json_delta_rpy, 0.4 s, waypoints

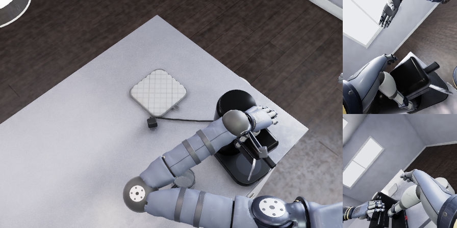R 481 -83 313, -9 99 -14, 100 8 -5, 96, tips 15 -12 123, 21 106 124, 4 106 125, -13 107 122, -28 104 102. L 382 198 215, 11 -3 -99, -56 82 -9, 96, tips 15 26 115, 21 -119 116, 4 -120 117, -13 -120 113, -28 -117 93. Camera -166 469 1267, 51 0 -86, 1 -100 1

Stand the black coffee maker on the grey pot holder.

{"right": {"position": {"x": 0.1, "y": -0.1, "z": 0.0}}, "left": {"position": {"x": 0.2, "y": 0.1, "z": 0.1}, "thumb": {"thumb_x": 0.0, "thumb_y": -11.6, "thumb_z": 7.2}, "index": {"index_x": 0.0, "index_y": 18.7, "index_z": 8.9}, "middle": {"middle_x": 0.0, "middle_y": 15.2, "middle_z": 8.7}, "ring": {"ring_x": 0.0, "ring_y": 15.2, "ring_z": 8.1}, "little": {"little_x": 0.0, "little_y": 12.7, "little_z": 9.6}}}
